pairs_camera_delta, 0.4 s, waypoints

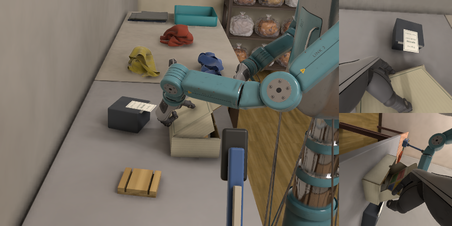R 161 -73 1461, -91 39 16, -2 33 -94, 8, tips 15 30 124, 15 63 125, 6 43 72. L 31 7 1330, 51 24 83, 76 -58 -30, 59, tips 15 3 124, 15 -97 125, 6 -44 74. Base. Camera 641, 5 -91 -41

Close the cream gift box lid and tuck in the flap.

R: position x=+22 y=-5 z=-47 rotation rx=-6.2 ry=+14.9 rz=-18.4 grip=-1 thumb thumb_x=+0 thumb_y=+1 thumb_z=+0 index index_x=+0 index_y=+0 index_z=+0 middle middle_x=+0 middle_y=+0 middle_z=+2 | L: position x=+0 y=+0 z=+0 grip=-1 thumb thumb_x=+0 thumb_y=-1 thumb_z=+1 index index_x=+0 index_y=+0 index_z=+0 middle middle_x=+0 middle_y=+0 middle_z=+0 | base forward=+0 left=+0 turn_left=+0.0
